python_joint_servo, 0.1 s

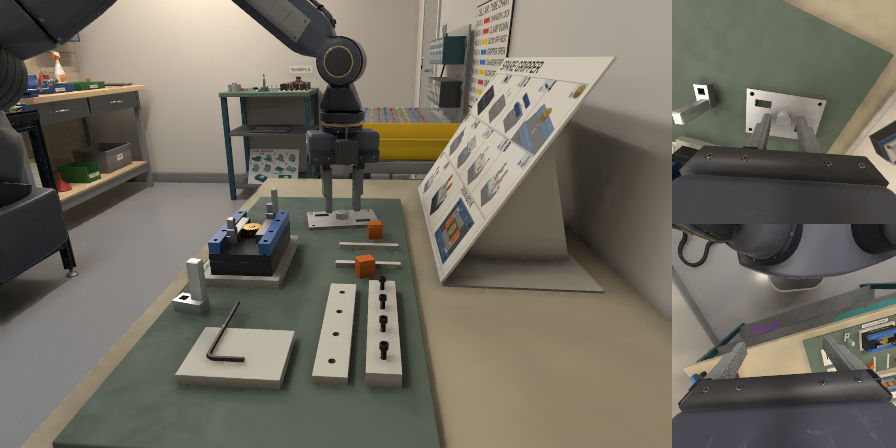R joints -48 -4 -9 113 -16 84 43, 274 -120 320, 0 0 -100, 0 100 0, 110. L joints 34 42 10 81 -32 52 -70, 489 446 40, 0 0 -100, 88 47 0, 36. Torso joints 535. Base. Camera 693 -208 266, -29 89 -36, 95 31 -1
right.servo_j([-0.839, -0.066, -0.152, 1.976, -0.280, 1.464, 0.751])
right.gripper.move(0.110)
left.servo_j([0.600, 0.735, 0.171, 1.421, -0.552, 0.903, -1.230])
left.gripper.move(0.036)
torso.move(0.535)
base.move(0.000, 0.000, 0.000)

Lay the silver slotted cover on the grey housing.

right.servo_j([-0.839, -0.066, -0.152, 1.977, -0.280, 1.463, 0.751])
left.servo_j([0.620, 0.752, 0.193, 1.423, -0.580, 0.890, -1.213])
